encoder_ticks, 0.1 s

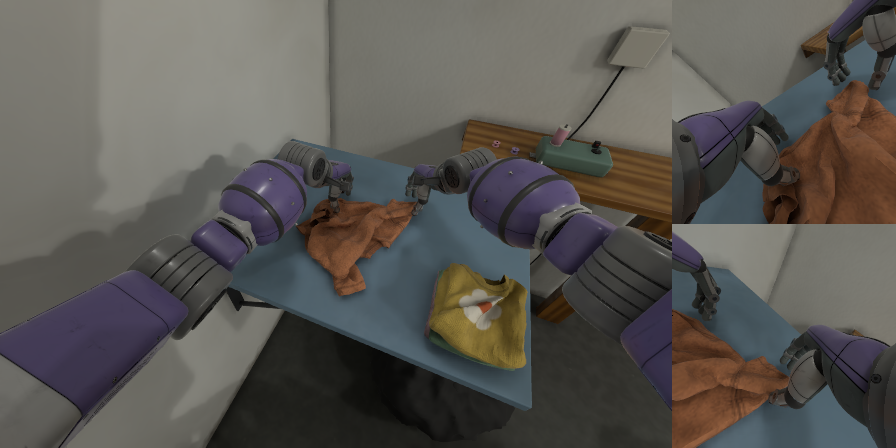R joints 86 17 -72 43 58 -36 23, 707 -104 38, 5 15 -99, 99 15 7, 46, tips 15 16 125, 21 79 126, 4 76 125, -13 76 123. L joints 71 8 -34 51 29 -49 6, 691 72 38, 8 -9 -99, -96 26 -10, 48, tips 16 -15 124, 21 -76 125, 3 -79 125, -14 -76 122. Torso joints 460. Base. Head 8 48. Camera 151 11 545, 66 9 -74, 14 -99 0
3023,2239,1228,2538,2708,1634,2309,46,15,16,125,21,79,126,4,76,125,-13,76,123,2856,2138,1657,2628,2383,1495,2121,48,16,-15,124,21,-76,125,3,-79,125,-14,-76,122,460,0,0,2048,2138,2593

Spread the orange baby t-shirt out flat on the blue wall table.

3027,2228,1231,2516,2718,1637,2292,53,15,12,124,21,81,126,4,81,125,-13,81,122,2866,2131,1658,2608,2389,1497,2114,53,15,-13,124,21,-81,125,5,-81,125,-13,-81,122,460,0,0,2048,2139,2593
